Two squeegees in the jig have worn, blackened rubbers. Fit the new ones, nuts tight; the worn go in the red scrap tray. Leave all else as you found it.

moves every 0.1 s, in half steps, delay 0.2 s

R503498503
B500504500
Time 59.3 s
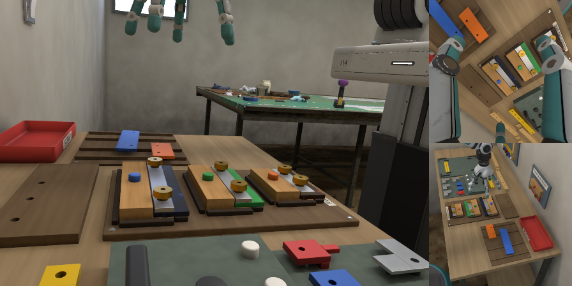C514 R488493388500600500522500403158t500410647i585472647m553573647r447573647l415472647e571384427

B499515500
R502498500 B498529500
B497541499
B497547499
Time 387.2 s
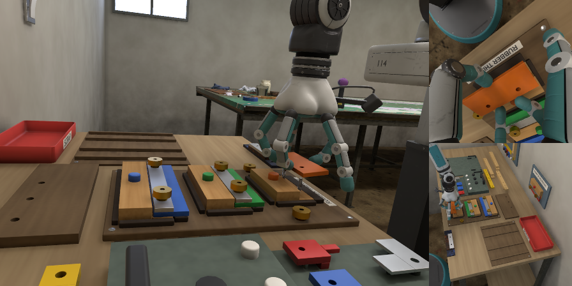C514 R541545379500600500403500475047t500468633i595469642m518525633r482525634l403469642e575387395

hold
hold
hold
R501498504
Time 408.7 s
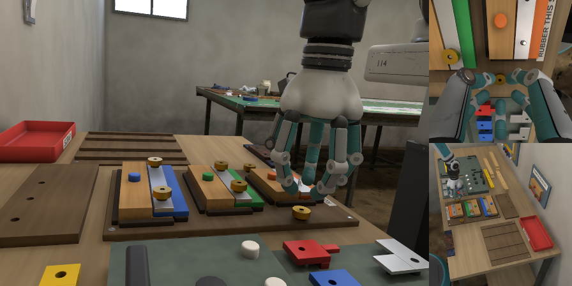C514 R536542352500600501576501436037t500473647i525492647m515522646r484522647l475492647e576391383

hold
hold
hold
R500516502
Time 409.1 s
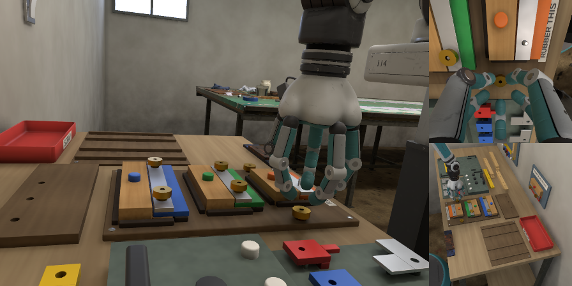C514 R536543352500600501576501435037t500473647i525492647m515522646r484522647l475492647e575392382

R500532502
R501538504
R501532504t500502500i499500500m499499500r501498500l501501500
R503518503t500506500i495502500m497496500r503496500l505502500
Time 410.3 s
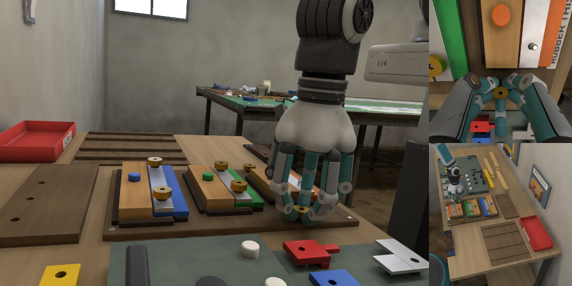C514 R536552352500600501576501435020t500482646i516495645m511515646r489515646l483494646e571397379

R502474501i491503495r506490494
R503464503
R503458503500498500500
R501458506500488500500
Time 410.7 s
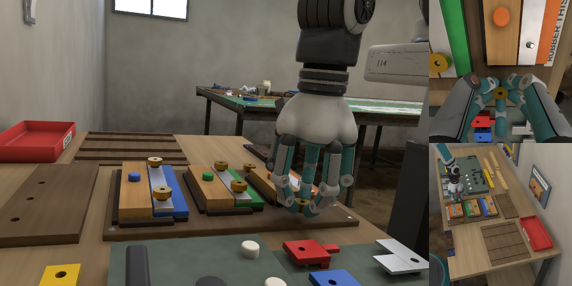C514 R536547352500600501576501435020t500482646i516495645m510514646r490515646l483495646e573394381

R505464511500474500500
R513476528500454498500
R521488546500436498500
R526496559498422500500t500509495i490504495m493490494r506489494
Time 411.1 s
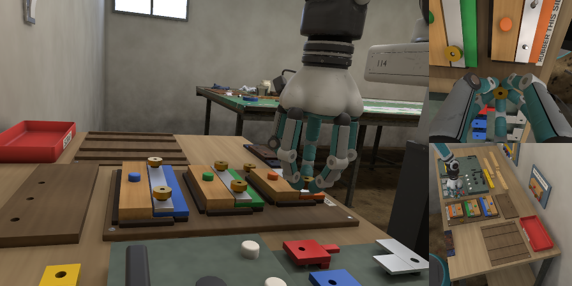C514 R537540355500600501588500452020t500482646i516495645m510514646r490515646l483495646e578389385

R529500563498414500500t500511494i488505493m492488492r508487492l513505493
R528502557500420500500t500512493i486506492m491486491r509485490l515505491
R521500544500436500500
R512500526500462500500
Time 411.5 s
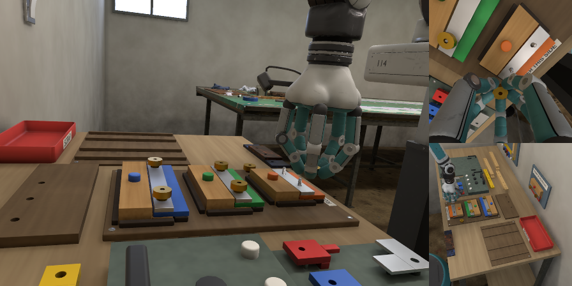C514 R543540367500600500600500509020t500483646i516495645m510514646r490515646l484495645e580385391

Ri487505492
Rt500510495i489504494m493488493r507487493l512504494
R500498502t500508496i492503495m494491494r506489494l510503495
R501498504
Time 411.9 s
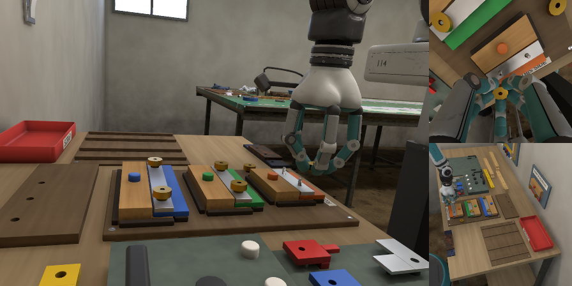C514 R544540370500600500597500525019t500483646i516495645m510514646r490515646l484495645e580385392

R492500508
R480502511l510504495
R480508511
R488514509
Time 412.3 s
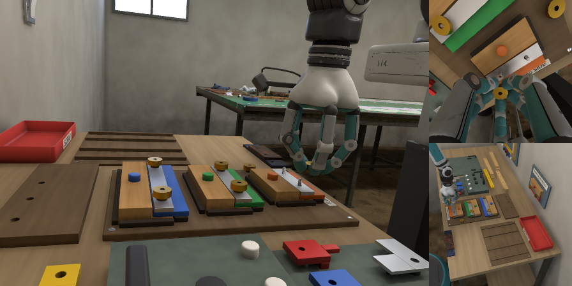C514 R542541371500600500597500525020t500482646i516495645m510515645r489515646l483494646e579385393

R495512505
R499506502
R500504502
R503506503
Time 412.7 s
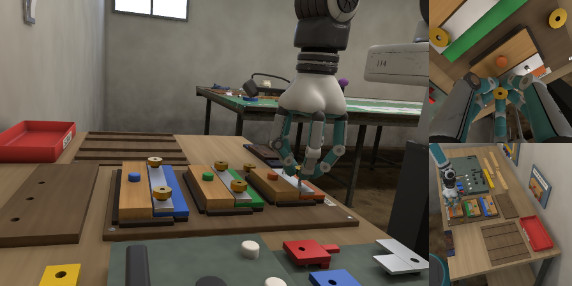C514 R540543372500600500597500525020t500482646i516495645m510515645r489515646l483494646e576387392

R503508503
R502508501t500509495i493503496r506489493
R500506502
R500506502
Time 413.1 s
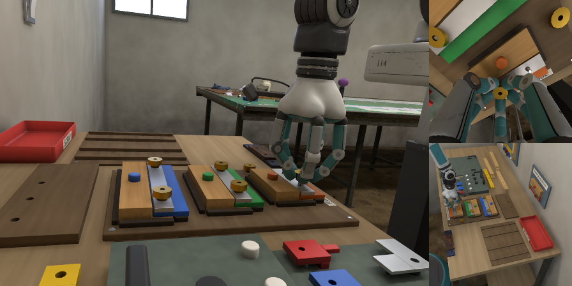C514 R540545372500600500597500525020t500482646i516495645m510515645r489515646l483494646e575388392

hold
hold
hold
R502500501500544500500
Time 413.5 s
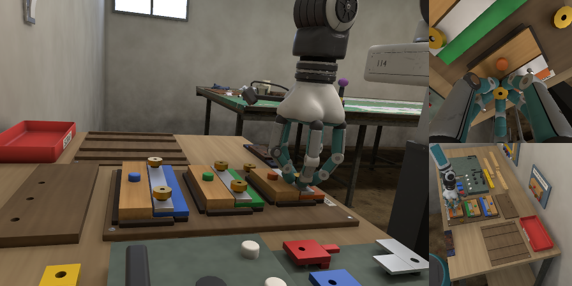C514 R540546372500600500597500525020t500483646i516495645m510515646r489515646l483494646e574389391

R503500503500588500500
R503498503500604500500t500510495i491504496m494490494r505488493l510504494
R502498501500604500500t500512493i489505494m492488492r507485491l513505492
R502500501500606500500t500513493i487505493m491486491r508484490l515505491
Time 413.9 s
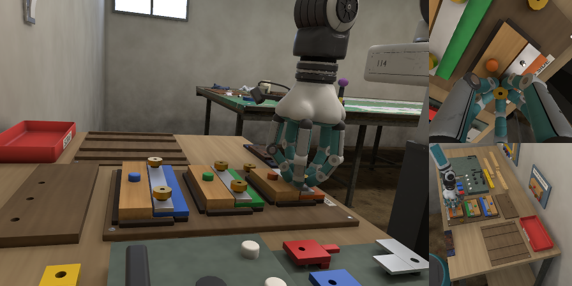C514 R540546372500600500599500484020t500483646i516495645m510514645r490515646l483495646e574389391

R502500501500606500500
R500498502500606498500
R500498502500606498500i488506493
R500498502500606500500
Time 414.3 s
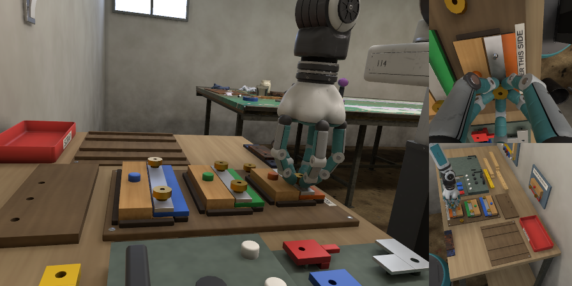C514 R540546372500600500558500419019t500483646i516495645m510514645r490515646l484495646e574389391

R502498501500606500500
R500498502500606500500
R500498502500606500500
R500498502500606500500
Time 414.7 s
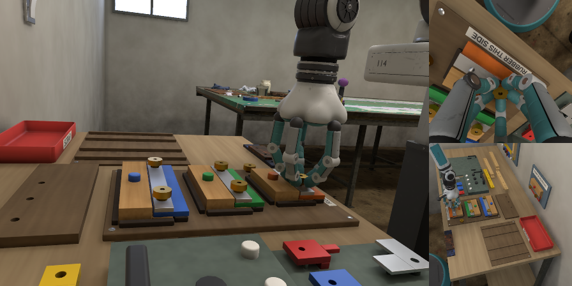C514 R540546372500600500474500404019t500483646i516495645m510514645r490515646l484495645e574389391

R500498502500606500500
R500498502500606500500
R500498502500606500500
R500498502500606500500
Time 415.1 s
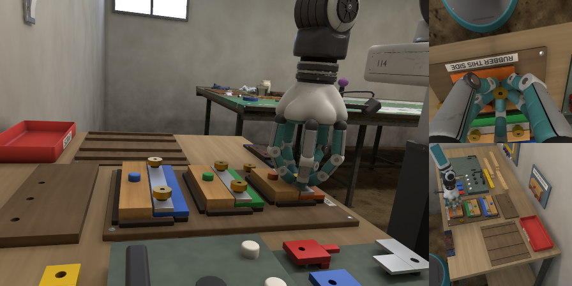C514 R540546372500600500418500443019t500483646i516495645m510514645r490515646l484495645e574389391

R500498502500606500500
R501498504500606500500m491487491r507483490
R501498504500606500500
R501498504500606502500
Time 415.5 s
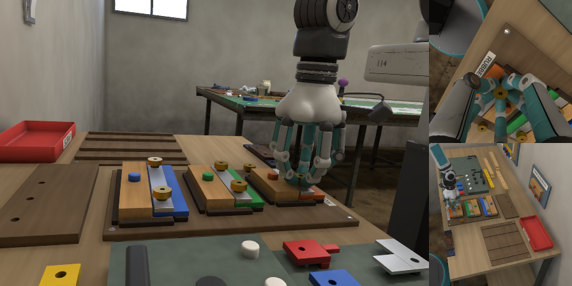C514 R540546372501600500404501527019t500483646i516495645m510514645r490515646l484495645e574389391

R501498504500606502500
R500498502500606500500
R500498502500606500500
R501498504500606500500
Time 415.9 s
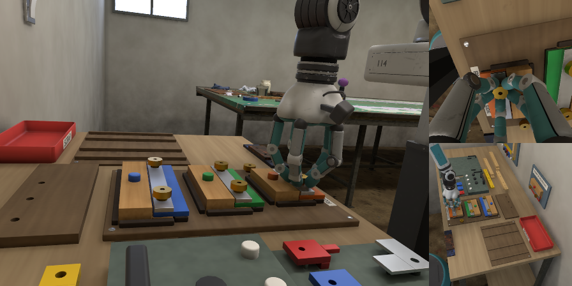C514 R540546372500600500452500588019t500483646i516495645m510514645r489514646l484495646e574389391

R501498504500606500500
R501498504500606500500
R500498502500606500500
R500498502500606500500
